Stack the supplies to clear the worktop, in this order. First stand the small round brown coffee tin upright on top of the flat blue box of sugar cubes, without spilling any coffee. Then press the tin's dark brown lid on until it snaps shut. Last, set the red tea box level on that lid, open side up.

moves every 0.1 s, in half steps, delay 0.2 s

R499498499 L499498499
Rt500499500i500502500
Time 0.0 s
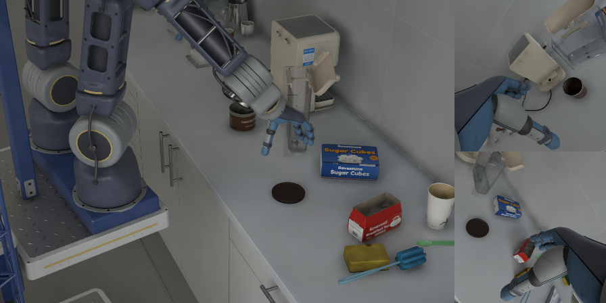C532 R530700578500600500584500554080t513490603i518589604m503590605r489590602e449602576 L481689700500600500416500446081t513510603i518411604m503411605r489410602e405602642

Rt500493497i500508496m500505498r500502499
Rt500486493i500515492m500511494r500508496
Rt499483489i500519487m500517488r500512493 L497498500
Rt498485488i500515489m500513490r500518487
Rt499492492i500509491m500509492
R497498500t501496495m500506495
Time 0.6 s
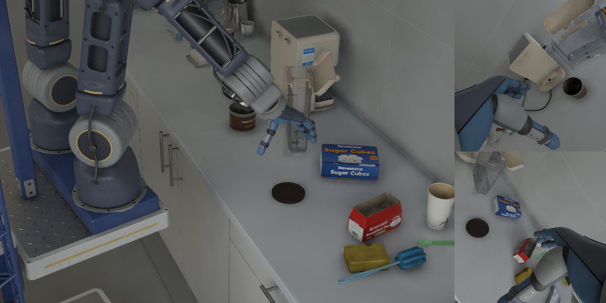C532 R531700578500600500584500554080t512473594i518606595m503604596r489602595e449602576 L481689700500600500416500446081t513510603i518411604m503411605r489410602e405602642

Rr500504497
Rt501500500i500499501m500501500r500499501
R497492508t500507507i500489509m500489509r500489509 L490498507
R494482525500498500500t500511509 L479496524
R490484552500496500500t500508506i500497501m500499500r500495503 L464494544
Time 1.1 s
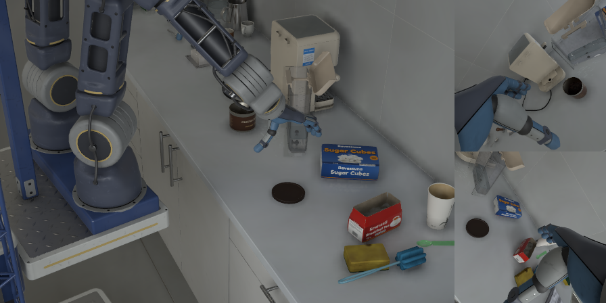C532 R530699580500600500584500554080t512472593i518604595m503605596r489605593e448602577 L480689702500600500416500446081t513510603i518411604m503411605r489410602e405602642

R485496579500494500500t500500499i500496502m500496502r500496502 L452494559
R481508597500492500500t500503502 L442494569
R480512607501490499500t500504503i500494504m500496503 L437494576
R481514609501490499500t500512506i500489505m500494502 L436494577
R481516609500490500500t500499500i500500501m500499501 L437494576
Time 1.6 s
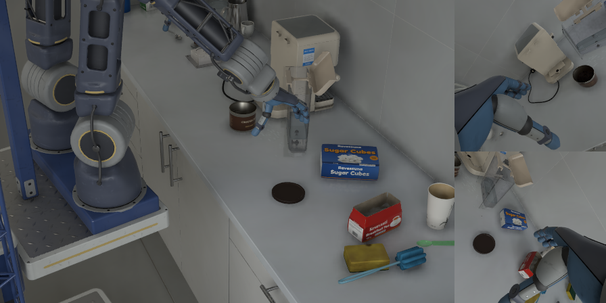C532 R527699600500600500581500559080t512479598i518598599m503599599r489599597e445602580 L468688717500600500416500446081t513510603i518411604m503411605r489410602e406602646

R480514610500490500500t500499499i500502499m500501500 L445494566
R480514610500490500500t500504501i500499500m500498501 L454494554
R481514609500488500500t500499499i500502499m500501500 L472496534
R481514609500488500500
R481514609503488500500 L497498500
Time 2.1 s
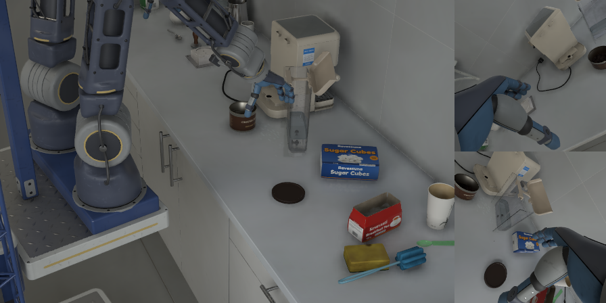C532 R522704633500600499574501567080t513484600i518596600m503597601r489599597e451603584 L456687733500600500416500446081t513510603i518411604m503411605r489410602e409604653

R480514610503488500500
R481514609500488500500
R481514612500488500500
R481518612501488499500
R481522609501488499500 L499498499
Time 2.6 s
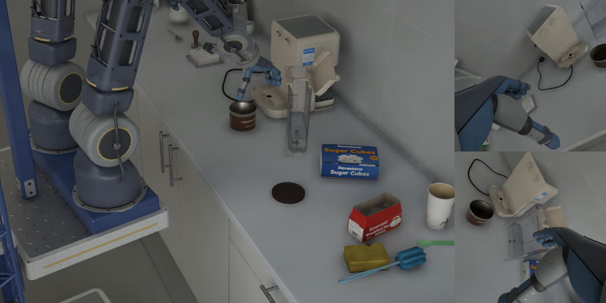C532 R518708659500600500567501574080t513481598i518598599m503599600r489599597e459607598 L455687733500600500416500446081t513510603i518411604m503411605r489410602e409604653

R481528606500488500500
R480534605500488500500
R481544600500490500500
R483556593501490499500
R485568579501492499500
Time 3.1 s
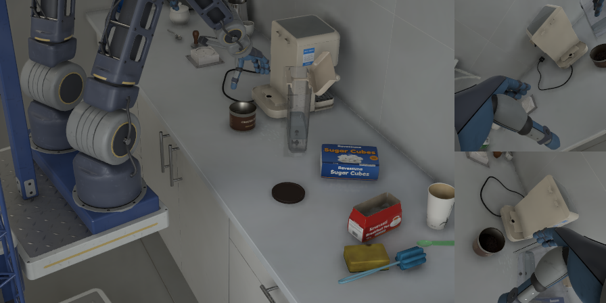C532 R514717688500600499559501581080t513481598i518598599m503599600r489599597e463615619 L455687733500600500416500446081t513510603i518411604m503411605r489410602e409604653

R488578562501492499500
R491574540
R496560518501496501500
R499536504
R500514500
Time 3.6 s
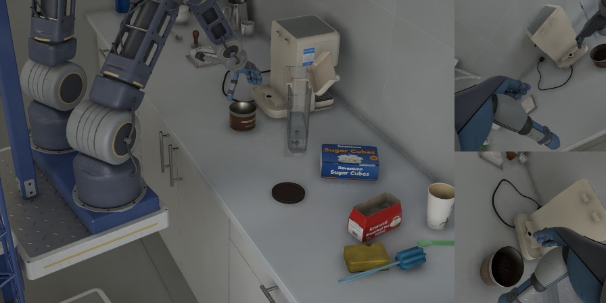C532 R511736702500600500554500584080t513481598i518598599m503599600r489599597e472629633 L455687733500600500416500446081t513510603i518411604m503411605r489410602e409604653

hold
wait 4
R499496496
L499496496
hold
L499498499
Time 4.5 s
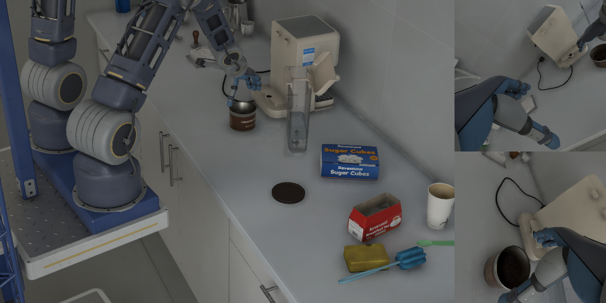C532 R511738702500600500553500585080t513481598i518598599m503599600r489599597e474630632 L455687733500600500416500446081t513510603i518411604m503411605r489410602e409604653

hold
R499502499
R499516499
R499530499
R499538499
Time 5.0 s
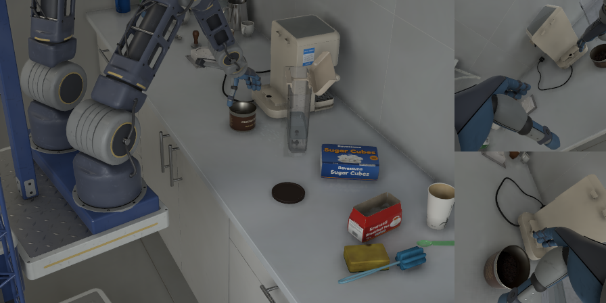C532 R511739702500600500553500585080t513481598i518598599m503599600r489599597e475631633 L455687733500600500416500446081t513510603i518411604m503411605r489410602e409604653

R499540499
R500532500
R499522499
hold
R499502499
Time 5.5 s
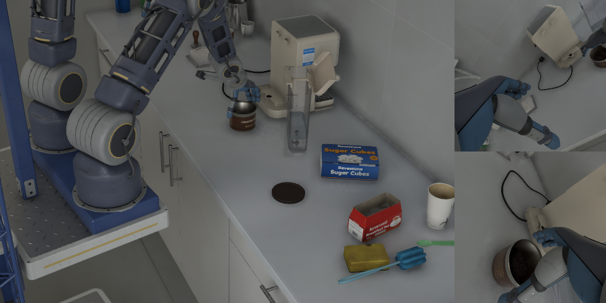C532 R511748702500600500553500585080t513481598i518598599m503599600r489599597e481636635 L455687733500600500416500446081t513510603i518411604m503411605r489410602e409604653

hold
hold
Rt500505503i500492504m500493504r500494504
Rt500511506i500487506m500488505r500489505
Ri500488505m500488504r500488504
Rt500509504i500489503m500488502r500489502
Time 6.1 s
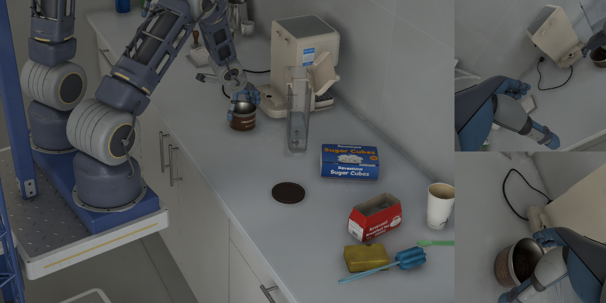C532 R511749702500600500553500585080t512487602i518589604m503591604r489591601e481637635 L455687733500600500416500446081t513510603i518411604m503411605r489410602e409604653

Rt500511502i500492501m500494501r500493501
Rt500509501i500494500m500494500r500494500
Rt500502500i500499500m500499500r500494500
Rt500511502i500493501m500496500r500495500
Rt501524502i499486502m500493500
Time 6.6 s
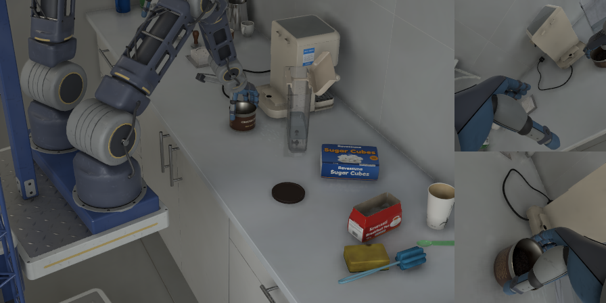C532 R511749702500600500553500585073t513496604i518581605m503582605r490580602e481637635 L455687733500600500416500446081t513510603i518411604m503411605r489410602e409604653

Rt501531501i499483501m500491500r500495501
Rt501531500i499482501m500490500r500494501
Rt500531499i499480500m501488500
Rr501495500
hold
hold
